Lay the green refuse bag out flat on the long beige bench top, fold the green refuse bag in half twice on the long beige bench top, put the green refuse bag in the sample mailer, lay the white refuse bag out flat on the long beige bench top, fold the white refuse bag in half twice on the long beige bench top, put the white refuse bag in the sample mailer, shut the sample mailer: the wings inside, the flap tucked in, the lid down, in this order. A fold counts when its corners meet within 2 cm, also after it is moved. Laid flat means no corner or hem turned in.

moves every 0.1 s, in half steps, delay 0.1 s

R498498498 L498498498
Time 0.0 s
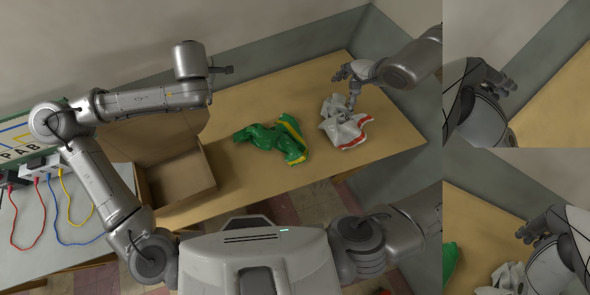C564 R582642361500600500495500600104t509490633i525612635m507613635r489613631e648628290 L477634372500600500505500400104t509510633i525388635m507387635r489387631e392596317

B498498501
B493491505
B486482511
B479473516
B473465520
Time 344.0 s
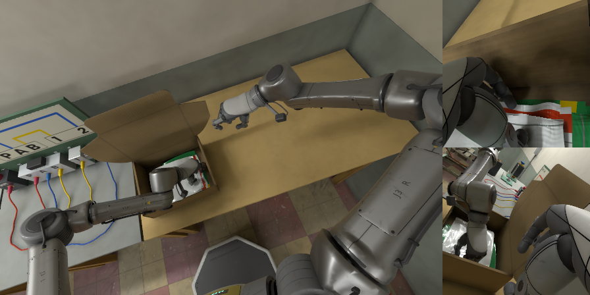C564 R489652340474597497404474490028t515520623i517581624m507547581r489543572e585574295 L448719320505600495443499418017t516473622i517426623m507453580r489457571e357643259

L495500492t501495500i501505500
L495500492t501495500i500505500
L495500492t500499500i500501500
L495500492t501489496i502511495m500500498r500500498
Lt502478491i504522488m500500496r500500497
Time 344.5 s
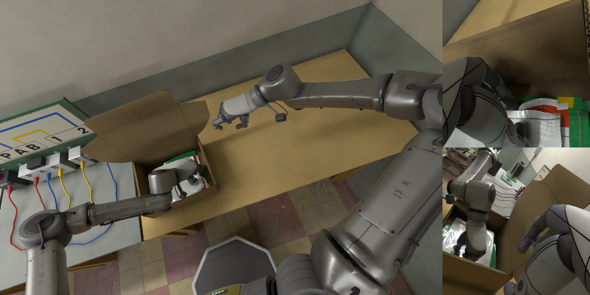C564 R489652340474597497404474490028t515520623i517581624m507547581r489543572e585574295 L447719318505600495443499418006t517465622i518433623m507453580r489457571e356643258

L496498494t503472487i505527484r500500497
Lt502479491i503518490m500500497r500500497
Lt501485495i501514494m500500497r500500497
Lt500489497i501509497m500500497r500500497
Lt500492498i501506498m500500497r500499497
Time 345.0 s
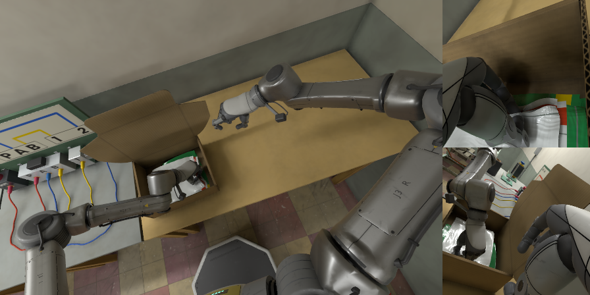C564 R489652340474597497404474490028t515520623i517581624m507547581r489543572e585574295 L447719318505600495443499418000t519457620i520443620m507453575r489457566e356643257

Lt500495499i500504500m500500497r500499497
Lt500496499i500502500m500500497r500499497
Lt500497499i500501500m500500497
Lt500498499i500501500m500499498r500499499
Lt500496499i500503499m500499501r500499501
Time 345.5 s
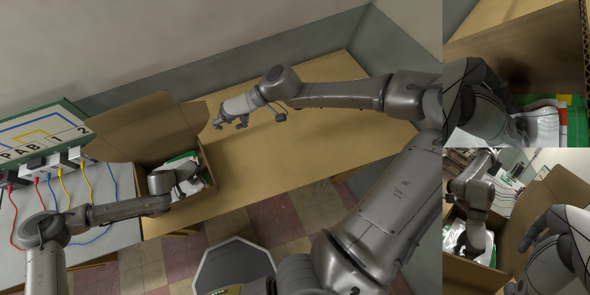C564 R489652340474597497404474490028t515520623i517581624m507547581r489543572e585574295 L447719318505600495443499418000t518458621i520442622m507453569r489455562e356643257

Lt501487495i502511494m500500502r500500502
Lt502477489i504520487
Lt504472485i506525483m500500499r500500499
Lt503473485i506525483m500499498r500499498
Lt503473485m500499498r500499498
Lt503472485i506526482m500499498r500499498
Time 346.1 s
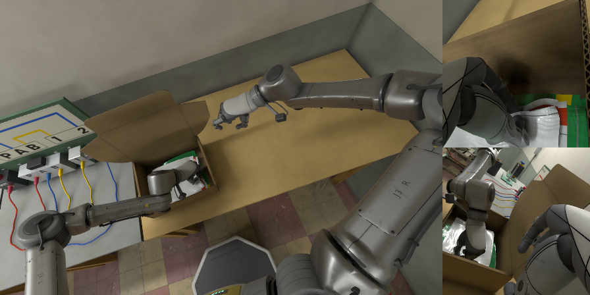C564 R489652340474597497404474490028t515520623i517581624m507547581r489543572e585574295 L447719318505600495443499418000t519456621i520442622m507452570r489454562e356643257

L499498497t504472485
L499496497t504472484
L501492498t504472484
L501488498t504472484
L504484500t504472484
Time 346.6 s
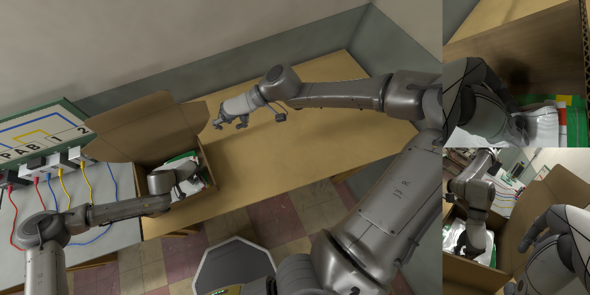C564 R489652340474597497404474490028t515520623i517581624m507547581r489543572e585574295 L447719318505600495443499418000t519456621i520443622m507451568r489453560e356643257

L506484500t504472484
L508488501t504472484
L510492502t504472484
L508494501t504472484
L506494500t504472484
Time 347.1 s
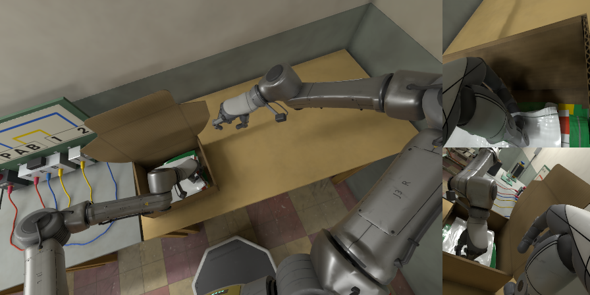C564 R489652340474597497404474490028t515520623i517581624m507547581r489543572e585574295 L449716318505600495443499418000t519456621i520443622m507451568r489453560e357641259

Lt504472484
Lt504472484
Lt504472484
Lt504472484
Lt504472484
L501500496t504472484
L501502496t504472484e503498503
L500504494t504472484e503498503
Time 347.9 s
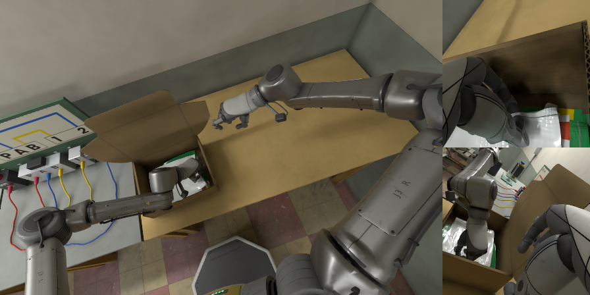C564 R489652340474597497404474490028t515520623i517581624m507547581r489543572e585574295 L450716319505600495443499418000t519456621i520443622m507451568r489453560e357641259

L500504494t504472484
L501506492t502481490i504517489m500500502r500501502
Lt499499498i500500498m500501504r500501506
L500502496t498512500i498488501m500501510r500504508
Lt498514501i498486502m500501506r500503508
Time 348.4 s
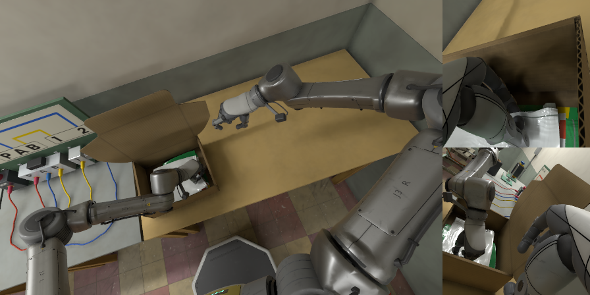C564 R489652340474597497404474490028t515520623i517581624m507547581r489543572e585574295 L450717318505600495443499418000t519457621i520441622m507452571r489455564e358642259

Li498488502r500501505
L500498496t499505501i499496501m500500502
Lt500501500m500500504r500499501
L497498497i500501500
hold
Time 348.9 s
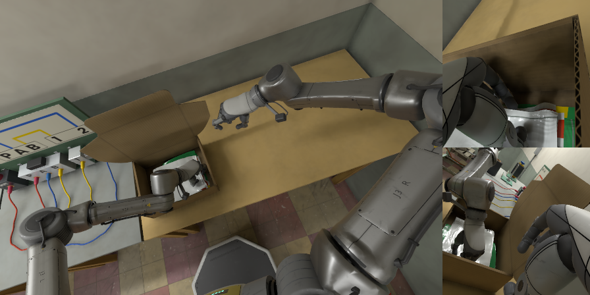C564 R489652340474597497404474490028t515520623i517581624m507547581r489543572e585574295 L450717318505600495443499418013t516470622i518428624m507453579r489457571e358642259

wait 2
L497496497
L497494497
L499488497
L498480499
L498474499
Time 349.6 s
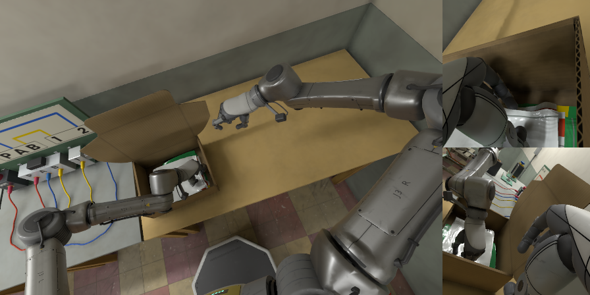C564 R489652340474597497404474490028t515520623i517581624m507547581r489543572e585574295 L450716317505600495443499418013t516470622i518429624m507453580r489456571e357641259

L498472499
L498472499
L497474501
L497480501
hold
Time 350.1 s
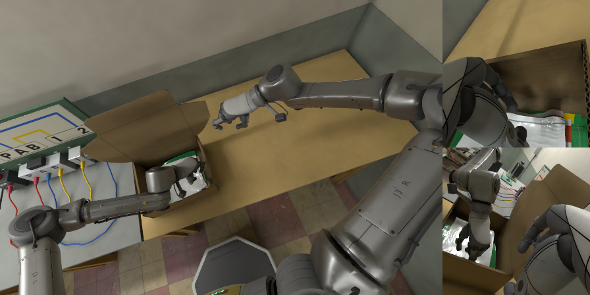C564 R489652340474597497404474490028t515520623i517581624m507547581r489543572e585574295 L450710318505600495443499418013t516470622i518429624m507453580r489456571e356636260

hold
hold
L493476495t500503500i500496500
L486452492t499507500i499493500
L477430487502502501500t499509500i499491499e474436490
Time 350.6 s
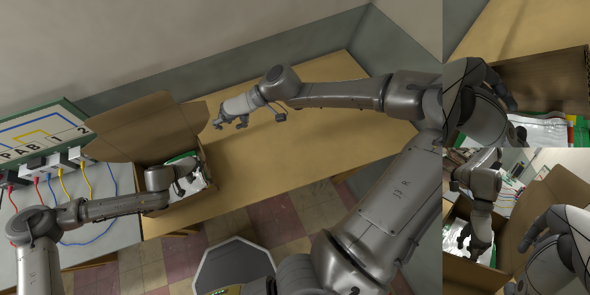C564 R489652340474597497404474490028t515520623i517581624m507547581r489543572e585574295 L449707318505600495443499418014t516470622i518428624m507453580r489456571e355634260

L466418482t499507500e470422484
L449418478503504499500e457424466
L436428473503506499500i500499500e449428450
L422440468505508498500e446432436
L414446467505508498500e444434424
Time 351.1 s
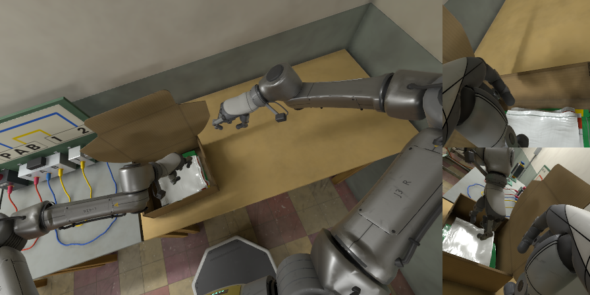C564 R490652340474597497404474490028t515520623i517581624m507547581r489543572e585574295 L438688314505600498441501419027t515479622i517419623m507453580r489456571e345616252

L411448465506510500500e447438417
L411448463506510500500e454436413
R500498496 L411448463507510498500
L411448463505510498500
L409450464504510500500
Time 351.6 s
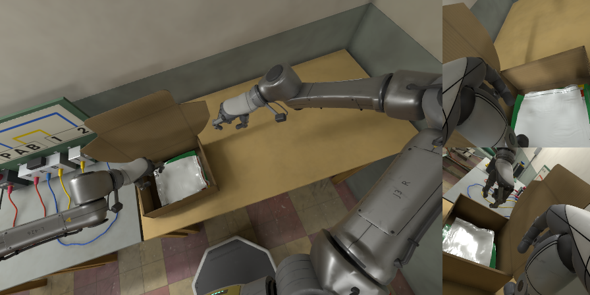C564 R489652340474597497404474490028t515520623i517581624m507547581r489543572e585574295 L415674305506600504434507425028t515480622i517419623m507453580r489456571e331600229

L408452466505510498500
L407456470506510496500
L403458473507510494500
L401462474507512494500
L401464474505512491500
